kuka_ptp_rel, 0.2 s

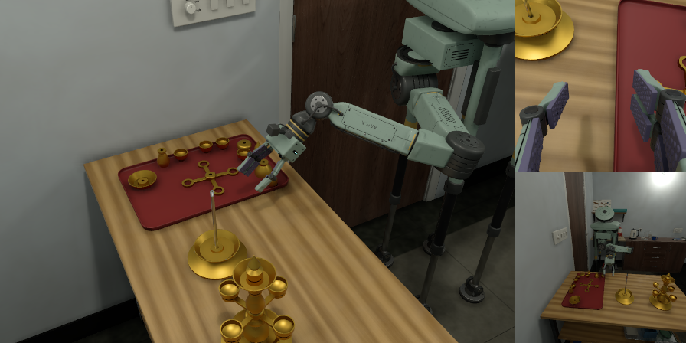R joints -81 89 75 120 120 69 -58, 792 175 101, 75 9 -65, 21 -97 11, 63. Torso joints 535. Base. Camera 1104 1181 915, -24 -76 -60, -95 32 -2

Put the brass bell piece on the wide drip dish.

PTP_REL {A1 -0.30, A2 1.47, A3 -1.71, A4 6.33, A5 -1.07, A6 3.53, A7 -5.15}
GRIP(43.7)
SET_torso({t1 -1.7})
